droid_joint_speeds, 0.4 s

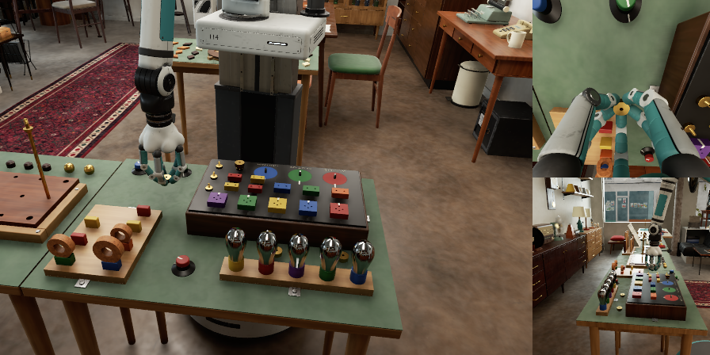R joints 8 47 119 0 14 -58, 478 -61 76, 0 0 -100, 64 77 0, 19, tips 0 -17 146, 17 -6 147, 10 14 146, -10 14 147, -16 -5 146. Torso joints 812. Base. Camera 1265 424 633, -82 -23 -53, -29 96 3

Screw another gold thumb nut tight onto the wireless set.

[-0.10, -0.11, 0.10, -0.02, 0.01, -0.80, 0.98, 0.000, 0.000, 0.000, 0.003, 0.002, 0.000, 0.002, -0.002, 0.000, 0.000, 0.000, 0.000, 0.000, 0.000, 0.000, 0.000, 0.000, 0.000, 0.000]
